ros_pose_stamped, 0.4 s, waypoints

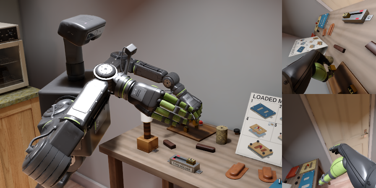R 417 -284 442, 78 35 -53, 49 -86 15, 96, tips 15 -12 123, 21 106 124, 4 106 125, -13 107 122, -28 104 102. L 429 419 102, 26 29 -92, -71 71 2, 7, tips 15 -31 124, 15 -61 125, 7 -45 63, -10 -43 56, -22 -42 51. Base. Camera 493 -1221 810, -18 93 -33, 98 18 -4
right_pose: {position: {x: 0.4168, y: -0.2844, z: 0.4419}, orientation: {x: -0.835, y: -0.257, z: -0.483, w: 0.060}}
right_gripper: {position: 0.0960}
right_thumb: {thumb_x: 0.0149, thumb_y: -0.0121, thumb_z: 0.1231}
right_index: {index_x: 0.0211, index_y: 0.1057, index_z: 0.1242}
right_middle: {middle_x: 0.0039, middle_y: 0.1063, middle_z: 0.1253}
right_ring: {ring_x: -0.0125, ring_y: 0.1067, ring_z: 0.1216}
right_little: {little_x: -0.0282, little_y: 0.1044, little_z: 0.1022}
left_pose: {position: {x: 0.4294, y: 0.4192, z: 0.1024}, orientation: {x: -0.372, y: 0.907, z: 0.086, w: 0.179}}
left_gripper: {position: 0.0072}
left_thumb: {thumb_x: 0.0155, thumb_y: -0.0308, thumb_z: 0.1241}
left_index: {index_x: 0.0155, index_y: -0.0606, index_z: 0.1253}
left_middle: {middle_x: 0.0068, middle_y: -0.0453, middle_z: 0.0627}
left_ring: {ring_x: -0.0103, ring_y: -0.0428, ring_z: 0.0558}
left_little: {little_x: -0.0219, little_y: -0.0420, little_z: 0.0510}
base: {forward: 0.0000, left: 0.0000, turn_left: 0.000}

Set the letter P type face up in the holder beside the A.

right_pose: {position: {x: 0.4167, y: -0.2843, z: 0.4420}, orientation: {x: -0.835, y: -0.257, z: -0.483, w: 0.061}}
right_thumb: {thumb_x: 0.0149, thumb_y: -0.0120, thumb_z: 0.1231}
left_pose: {position: {x: 0.4476, y: 0.3956, z: 0.1154}, orientation: {x: -0.513, y: 0.834, z: 0.112, w: 0.166}}
left_gripper: {position: 0.0000}
left_thumb: {thumb_x: 0.0172, thumb_y: -0.0485, thumb_z: 0.1175}
left_index: {index_x: 0.0190, index_y: -0.0426, index_z: 0.1185}
left_middle: {middle_x: 0.0068, middle_y: -0.0453, middle_z: 0.0626}
left_ring: {ring_x: -0.0107, ring_y: -0.0434, ring_z: 0.0555}
left_little: {little_x: -0.0214, little_y: -0.0412, little_z: 0.0512}
